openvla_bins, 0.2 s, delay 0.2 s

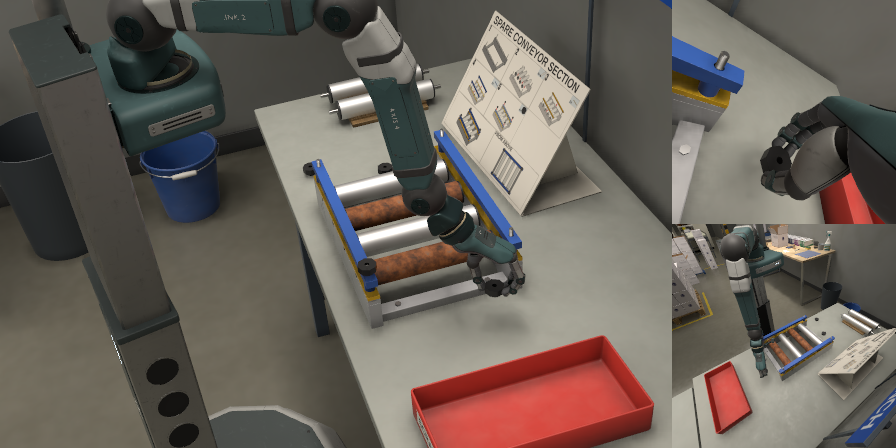R 286 111 1678, 12 79 61, 96 7 -28, 27, tips 15 26 124, 24 68 125, 6 68 125. Base. Camera 1220, -12 -79 -60

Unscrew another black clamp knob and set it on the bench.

129 140 137 127 129 128 33 128 128 128 128 128 128 128 128 128 128 128 128
